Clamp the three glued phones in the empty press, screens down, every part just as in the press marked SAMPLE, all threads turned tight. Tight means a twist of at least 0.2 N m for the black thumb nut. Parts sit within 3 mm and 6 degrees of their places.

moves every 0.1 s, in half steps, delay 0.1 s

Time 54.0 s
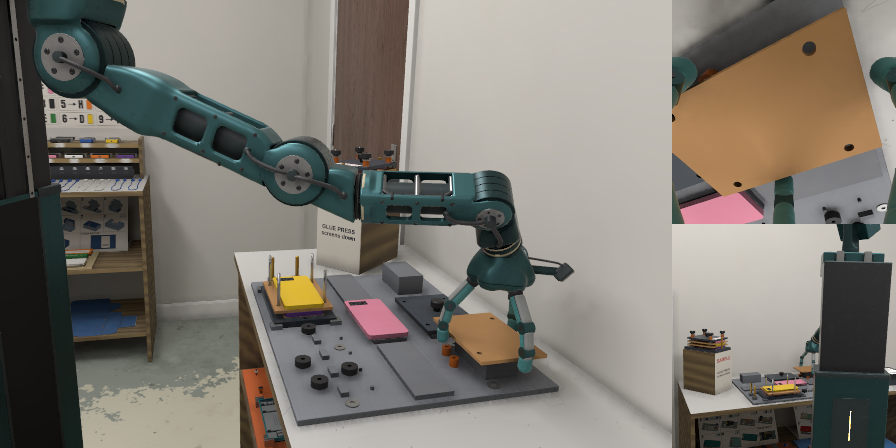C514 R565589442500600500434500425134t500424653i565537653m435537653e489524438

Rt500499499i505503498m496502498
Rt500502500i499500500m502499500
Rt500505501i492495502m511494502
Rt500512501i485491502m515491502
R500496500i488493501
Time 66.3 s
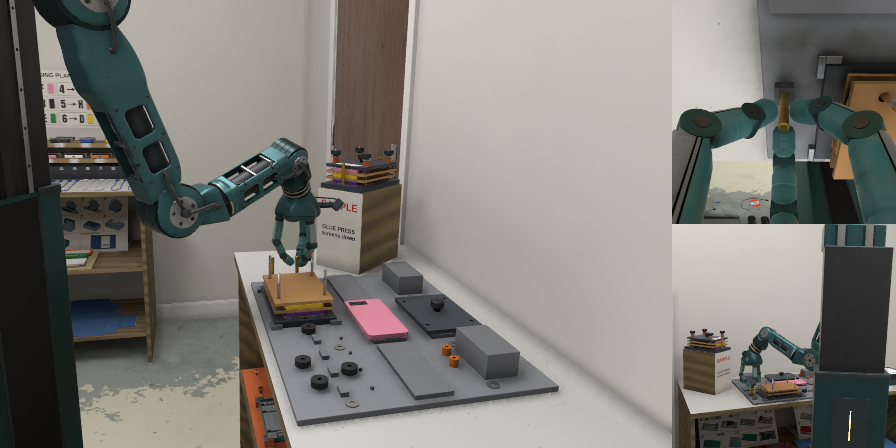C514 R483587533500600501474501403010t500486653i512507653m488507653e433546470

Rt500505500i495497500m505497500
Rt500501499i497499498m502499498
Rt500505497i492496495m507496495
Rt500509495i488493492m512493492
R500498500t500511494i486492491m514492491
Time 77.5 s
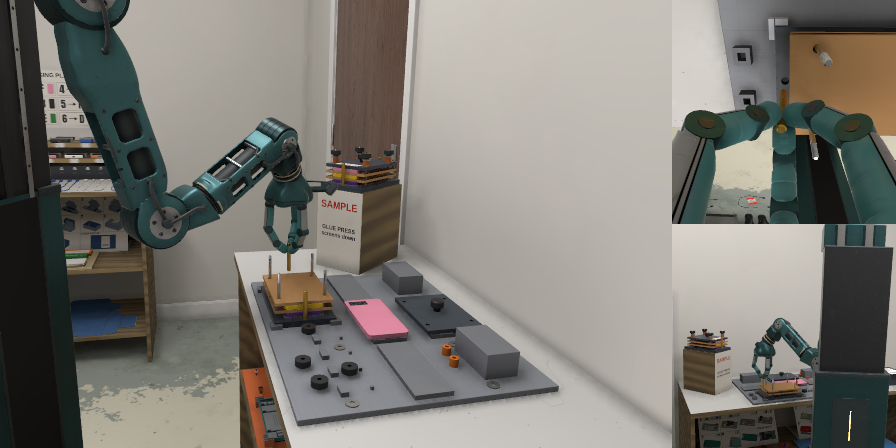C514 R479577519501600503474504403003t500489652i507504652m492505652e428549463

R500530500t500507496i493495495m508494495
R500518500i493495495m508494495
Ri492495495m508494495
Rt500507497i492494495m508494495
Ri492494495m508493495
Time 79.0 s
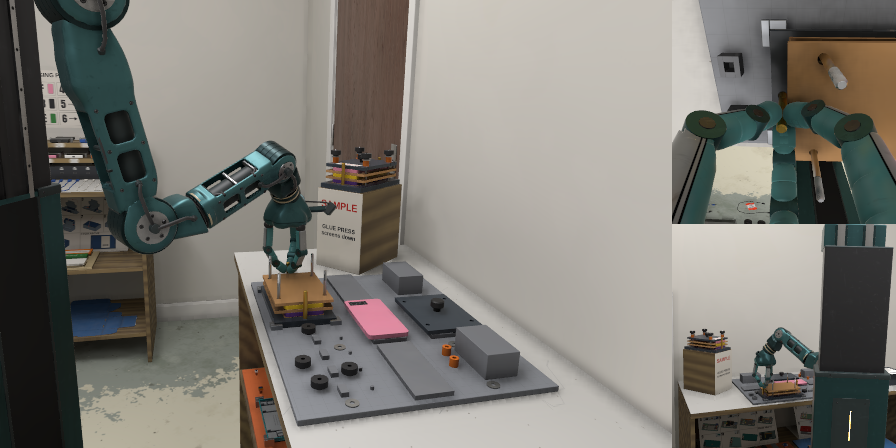C514 R479586519502600504474505404003t500489652i507504652m492505652e425550460

Ri489492493m511491493
Rt500508496i492494495m509493494
R500500500t500503498i497498498m503498498
R500498500t500499500i501500500m499500500
Rt500499500i501501500m499501500
R500492500t500498500i501501500m499501500
R500474500t500498500i502501500m498501500
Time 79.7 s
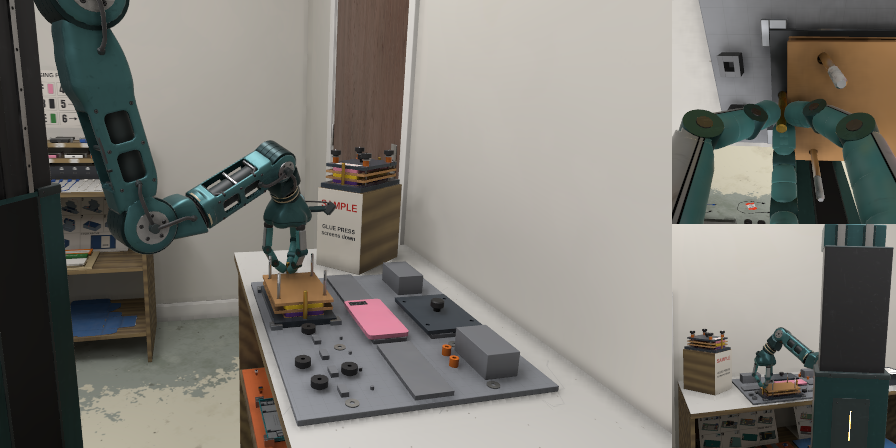C514 R479586519502600504474504404006t500487652i509505652m490506652e425550460

R502452499t500494500i506504500m494503500
R516432491t500489500i511506500m490506500
R532424479498500501500t500490500i511506500m490506500
R558452461
R578490448497500502500
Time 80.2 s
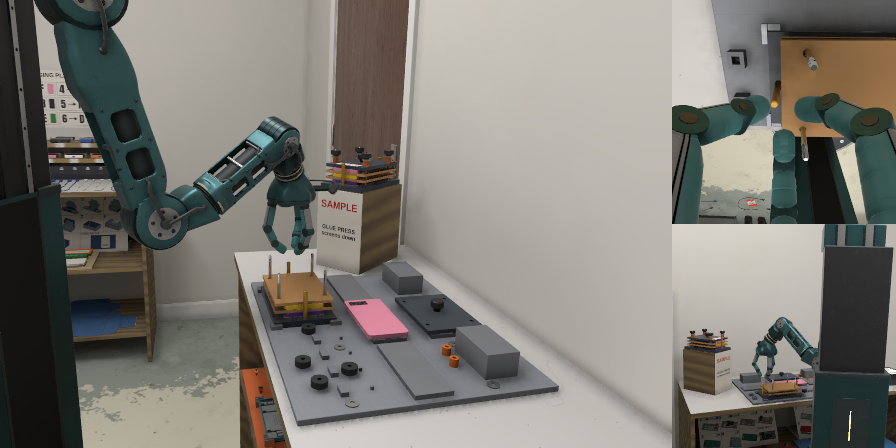C514 R482573517502600504474505403026t500477652i518510652m482511652e430549463

R587516439i502501500
R590524440
R587526439497500500500
R587526442
R587528442497500500500
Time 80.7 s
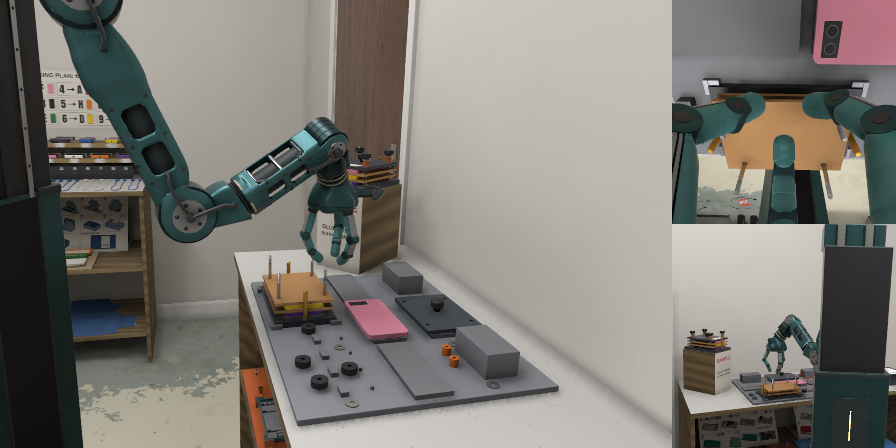C514 R504575501500600502474502403034t500475652i522513652m478513652e443545461

R588528441
R584526442
R577524446497502500500
R559524459
R537522476
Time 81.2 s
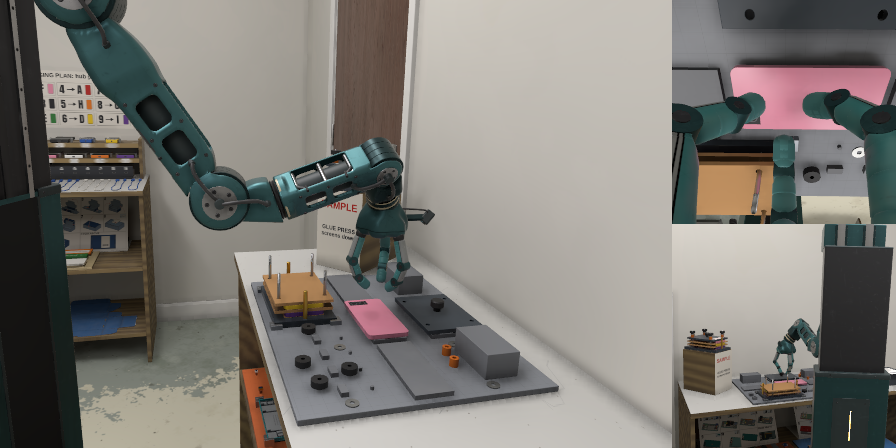C514 R526583486500600501474500404034t500475652i522513652m478513652e458538457

R516514488
hold
hold
hold
Rm492504500
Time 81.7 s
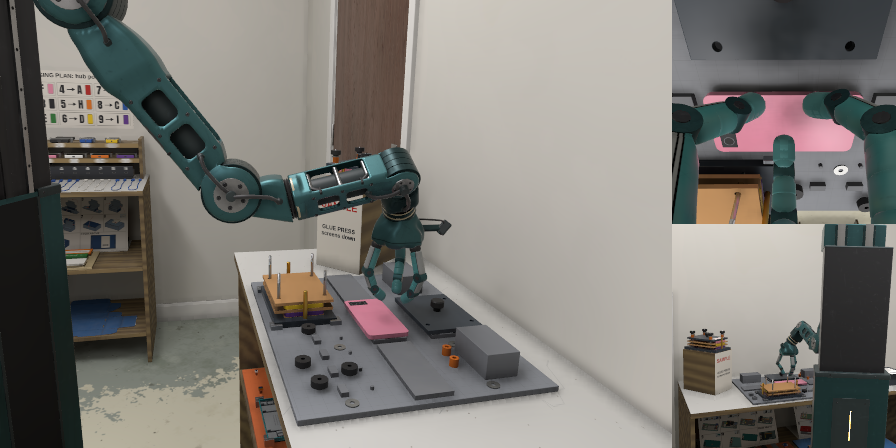C514 R531586483500600500473500404034t500475652i522513652m478513652e461535456

Rm489506502
Rm487508503
Rm487508502
Rm486508501
Rm486508500
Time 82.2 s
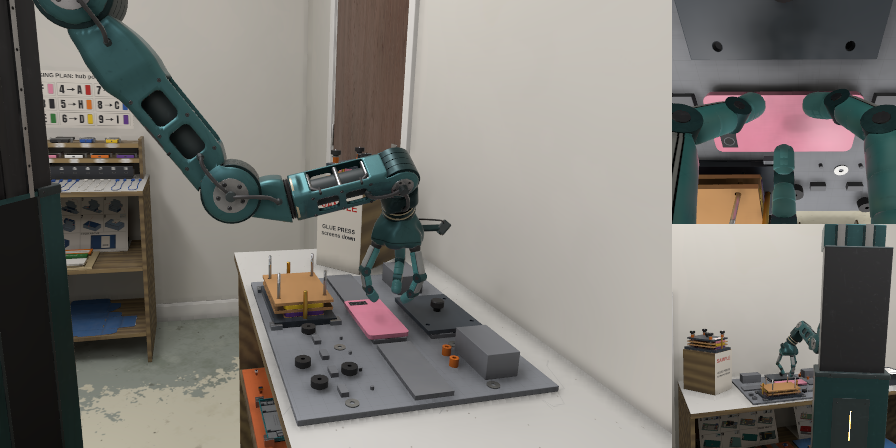C514 R531586483500600500473500404044t500475652i522513652m465520655e461536456

Rm486508500
Rm486508499
Rm486508498
Rm488507498
Rm491505498
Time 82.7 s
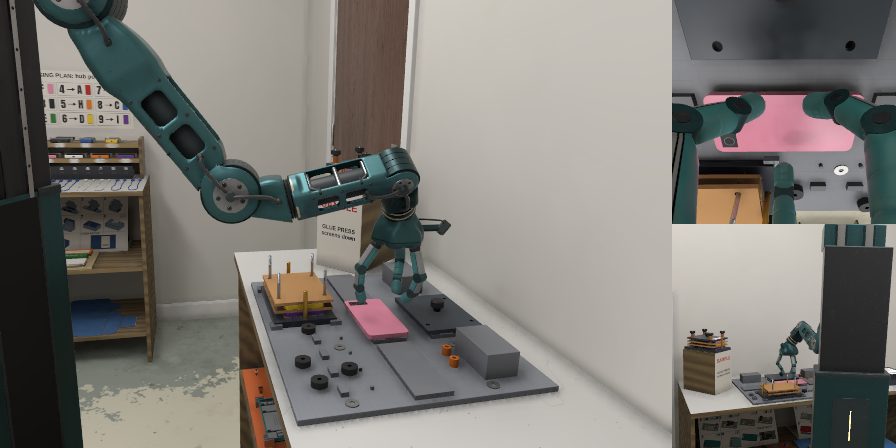C514 R531586483500600500473500404060t500475652i522513652m444532655e461536456

Rm494504499
R500504500
R500522500
R498540501500498500500m498501500
R498546501m498501500
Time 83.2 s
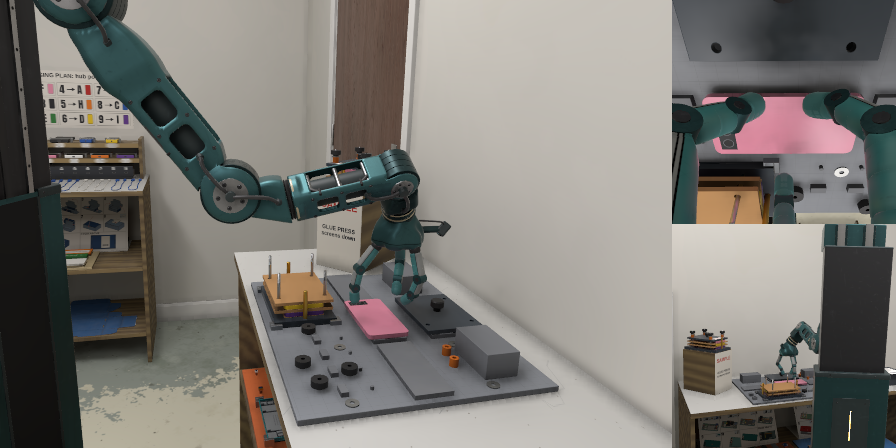C514 R531587483500600500473500404067t500475652i522513652m434538653e461536456

R498538501m498501500
R496524498m498501500
R493514497m498501500
Rm498501500
Rm498501499
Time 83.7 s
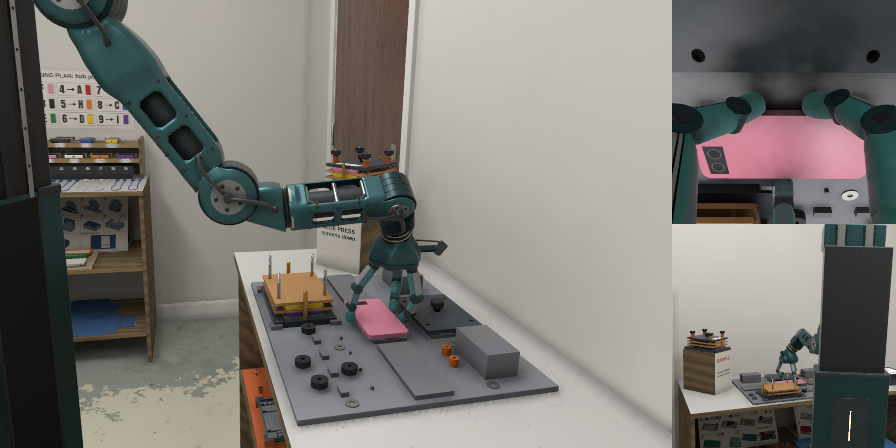C514 R530596483500600500474500403070t500475652i522513652m431540653e460536456

Rm497502499
hold
Rm502499500
Rm509495503
hold
Rm509495502
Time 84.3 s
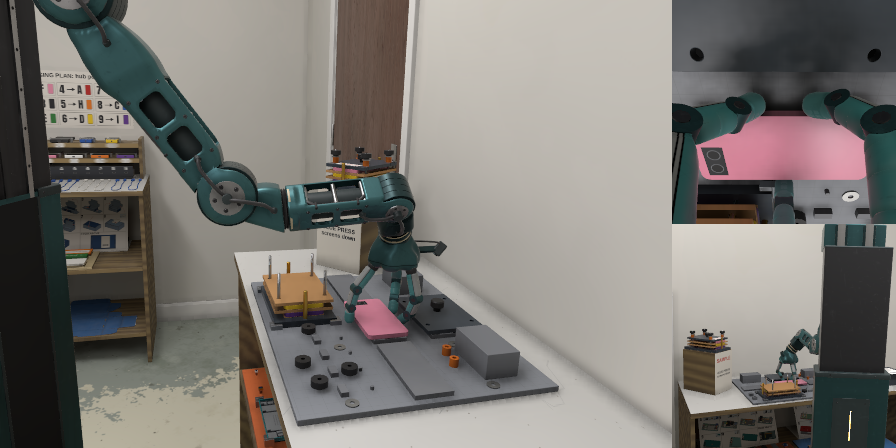C514 R530596483500600500474500403069t500475652i522513652m433539653e460536456

Rm509495502
R500500500
hold
Ri499500500
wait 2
R500498500
R500494500
R500476500
R500454500
R498430501
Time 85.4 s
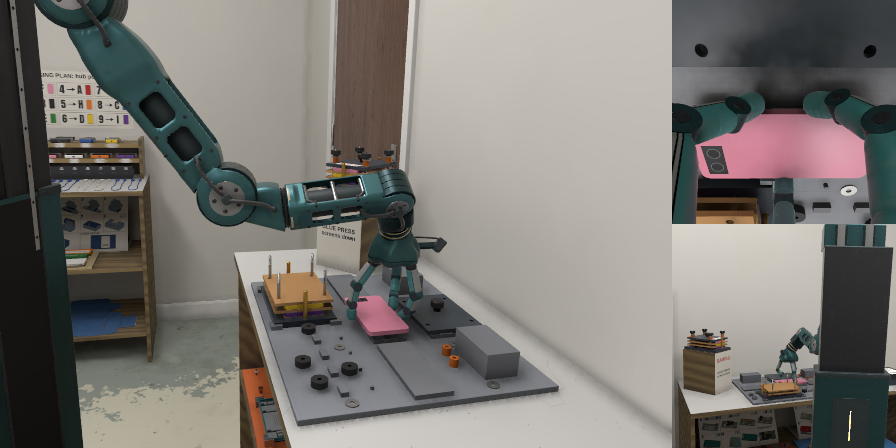C514 R530593483500600500474500403068t500474652i522513653m435538654e460537456

R492414503
R472416513
R450430524
R429458534
R418480540
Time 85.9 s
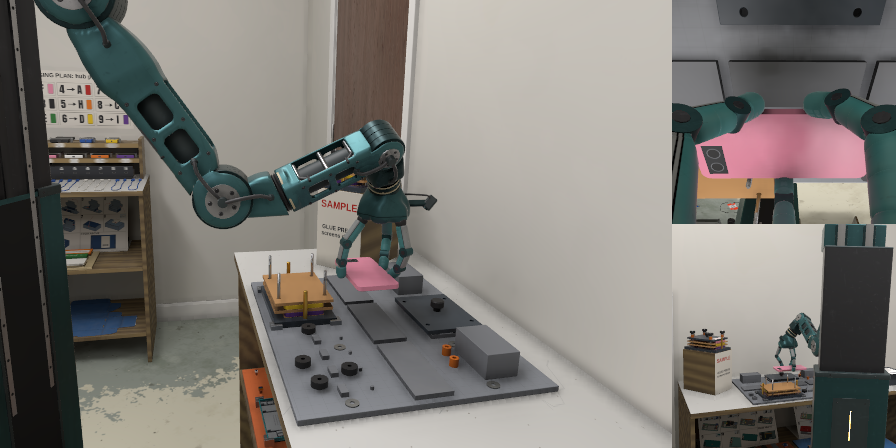C514 R523573486501600500474500403068t500474652i522513653m435538654e458538457

R412496542
R413498543
R414500542
R421500537
R438504530
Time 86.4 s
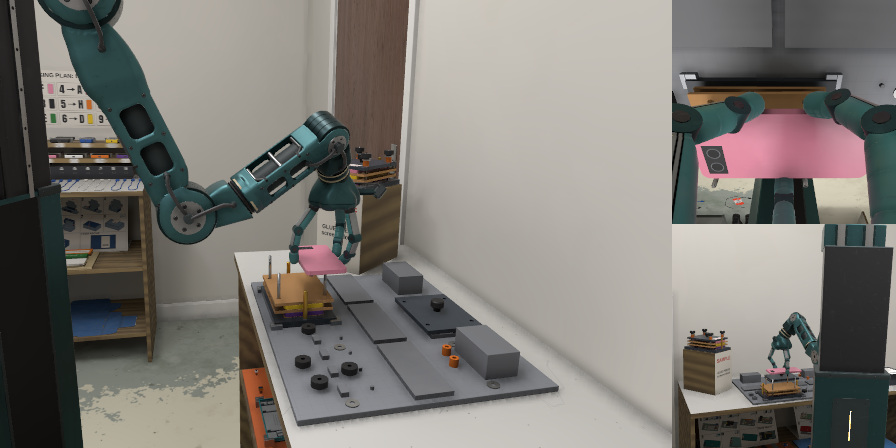C514 R500572497501600500474500403068t500474652i522513653m435538654e442546460

R456504522
R478504511
hold
hold
hold
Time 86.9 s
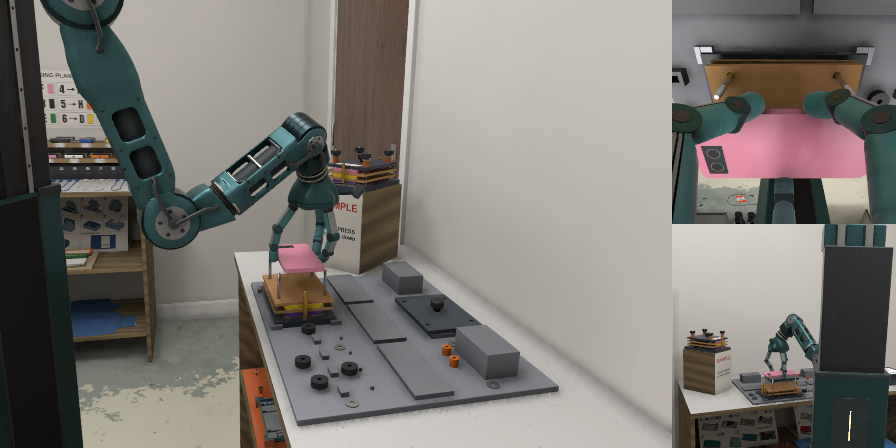C514 R492573501500600500474500403068t500474652i522513653m435538654e435548460

R499506498
R499516498500502500500
R499524498
R500530500
R500540500
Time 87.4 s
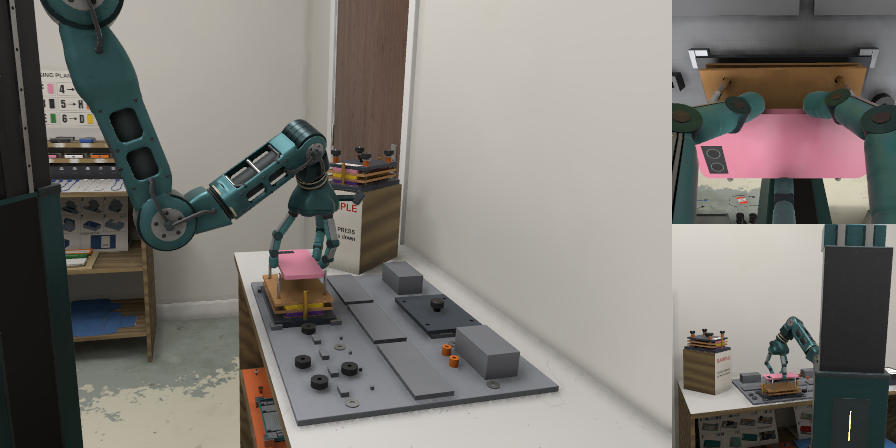C514 R492577501500600500473500404068t500474652i522513653m435538654e434548459

R500546500
R500538500
R500526500
R500512500
hold
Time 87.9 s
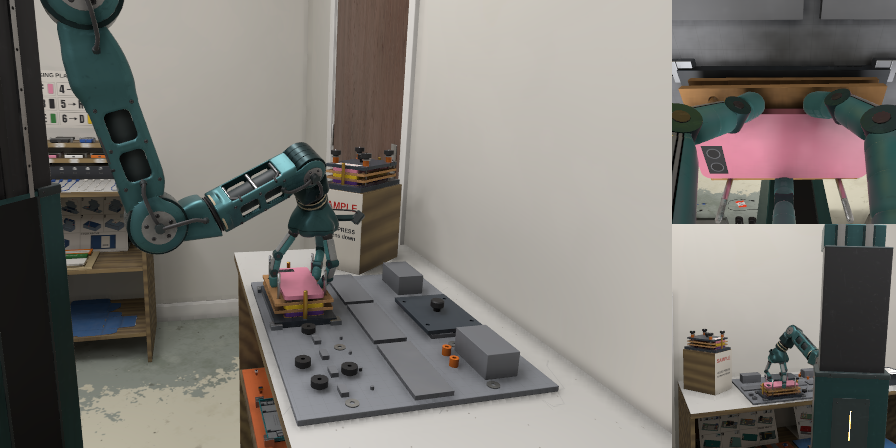C514 R492587501500600500473500404068t500474652i522513653m435538654e430549458

hold
Rm504498501
R499498498i499500500m500500501
R499496498t500499500i501501500m499501500
R500494500t500498500i502501500m499501500
R500484500t500497500i503502500m499501500
R500474500t500496500i503502500m498501500
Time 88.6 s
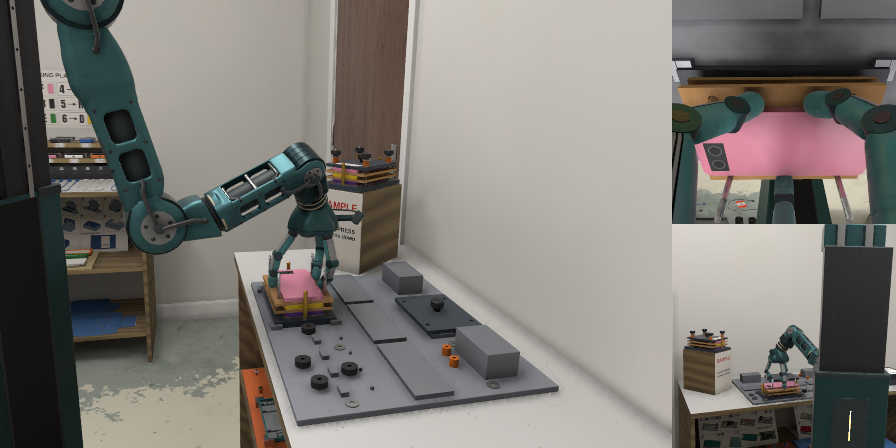C514 R492586501500600500473500404070t500473652i523513653m433539654e430549458

R500472500t500487500i511506500m496502500
R500476500t500477500i520511500m496502499
R500486500t500472500i526515500m497502499
Rt500474500i524514500m498501499
Rt500479500i521512500
